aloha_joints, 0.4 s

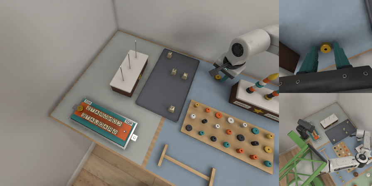R joints 43 82 -112 67 -101 62 -109, 912 -100 822, 16 -13 -98, 64 77 0, 38. Torso joints 450. Base. Head 11 64. Camera 503 207 1350, 43 8 -90, 19 -98 0
[0.748, 1.429, -1.957, 1.175, -1.771, 1.087, -1.897, 0.41, 0.450, 0.000, 0.000, 0.000, 0.190, 1.122]

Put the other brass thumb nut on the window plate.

[0.743, 1.421, -1.961, 1.167, -1.776, 1.080, -1.897, 0.36, 0.450, 0.000, 0.000, 0.000, 0.193, 1.120]
